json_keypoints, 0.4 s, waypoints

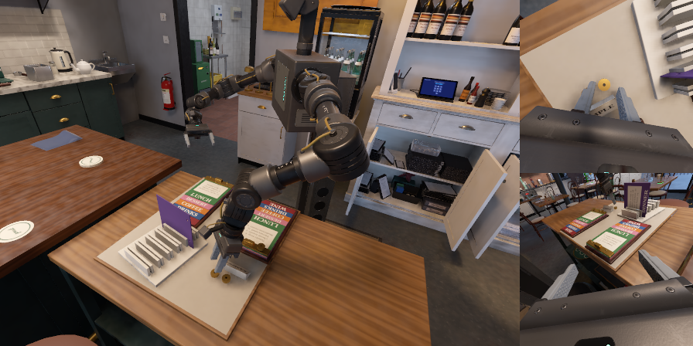R 505 -51 1004, -23 91 -35, 96 26 4, 110. L 427 595 916, 33 9 -94, 27 -96 0, 38. Base. Camera 405 1101 1546, -15 -84 -52, -99 14 6
{"right": {"points": [533.0, -160.0, 1046.7, 442.7, -68.4, 1001.2, 568.0, -34.2, 1007.1]}, "left": {"points": [387.2, 584.3, 1029.2, 434.6, 567.1, 916.4, 419.1, 623.4, 916.5]}, "base": [0.0, 0.0, 0.000]}

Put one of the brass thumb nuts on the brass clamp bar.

{"right": {"points": [533.2, -160.8, 1046.4, 442.9, -69.1, 1001.0, 568.2, -35.0, 1006.8]}, "left": {"points": [394.9, 588.3, 994.9, 442.5, 571.7, 882.1, 426.4, 627.8, 882.2]}, "base": [-0.1, 0.0, 0.000]}
